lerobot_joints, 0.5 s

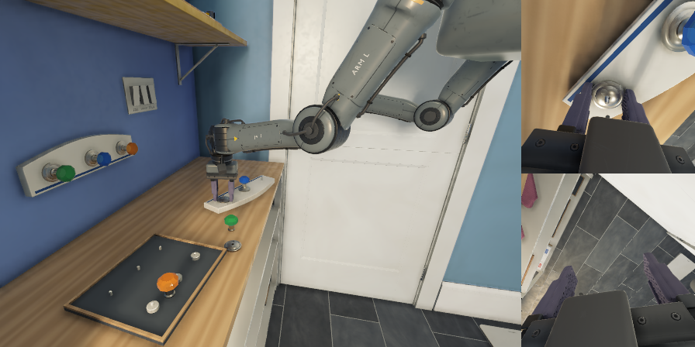R joints 21 -4 -10 83 1 -104 10, 542 -155 158, 0 0 -100, 0 -100 0, 94. L joints 21 10 15 61 -29 -83 -25, 526 381 32, 0 0 -100, -60 -80 0, 43. Torso joints 621. Base. Camera -170 708 405, 77 -53 -35, -56 -83 2
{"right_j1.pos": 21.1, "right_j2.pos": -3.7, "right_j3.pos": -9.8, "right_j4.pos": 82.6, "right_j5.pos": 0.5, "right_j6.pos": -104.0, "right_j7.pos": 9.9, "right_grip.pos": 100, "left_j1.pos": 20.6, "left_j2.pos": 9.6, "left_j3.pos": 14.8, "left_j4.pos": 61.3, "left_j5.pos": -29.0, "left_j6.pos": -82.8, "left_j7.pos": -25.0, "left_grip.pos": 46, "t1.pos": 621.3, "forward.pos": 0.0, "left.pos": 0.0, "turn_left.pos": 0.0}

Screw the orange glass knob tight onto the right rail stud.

{"right_j1.pos": 21.1, "right_j2.pos": -3.7, "right_j3.pos": -9.8, "right_j4.pos": 82.6, "right_j5.pos": 0.5, "right_j6.pos": -104.0, "right_j7.pos": 9.9, "right_grip.pos": 100, "left_j1.pos": 20.6, "left_j2.pos": 9.6, "left_j3.pos": 14.8, "left_j4.pos": 61.3, "left_j5.pos": -29.0, "left_j6.pos": -82.8, "left_j7.pos": -25.0, "left_grip.pos": 63, "t1.pos": 621.3, "forward.pos": 0.1, "left.pos": -0.1, "turn_left.pos": 0.0}
